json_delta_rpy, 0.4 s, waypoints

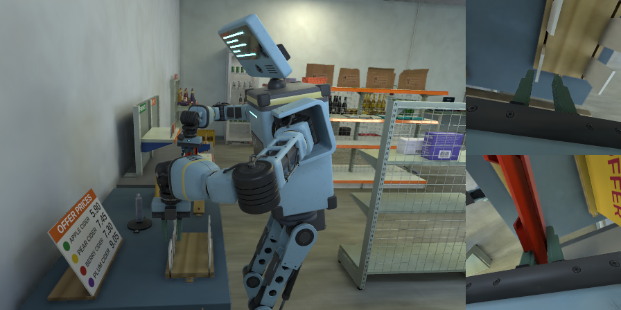R 370 -266 201, 1 -1 -100, 97 -23 1, 12. L 399 306 128, 0 0 -100, -100 0 0, 30. Base. Camera 313 1137 619, -11 -96 -26, -99 10 4

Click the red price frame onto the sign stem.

{"right": {"position": {"x": 90.5, "y": 117.4, "z": 2.0}, "rotation": {"roll": 0.1, "pitch": 0.1, "yaw": 7.4}, "grip": 0.00}, "left": {"position": {"x": 0.2, "y": 0.1, "z": 0.1}}}
